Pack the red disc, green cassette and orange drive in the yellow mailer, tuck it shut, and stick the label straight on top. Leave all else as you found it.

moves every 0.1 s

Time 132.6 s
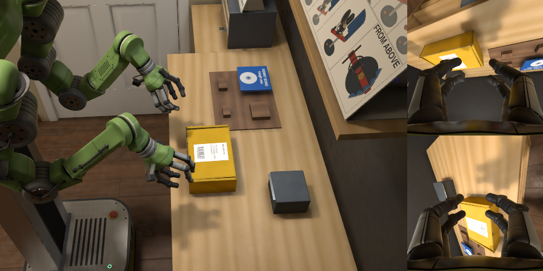C550 R488772438561579493422562509039t518472646i518528646m482528646r482472647e386763428 L480767512555582483528500596050t518533647i518467647m482467647r482533647e391770526

done
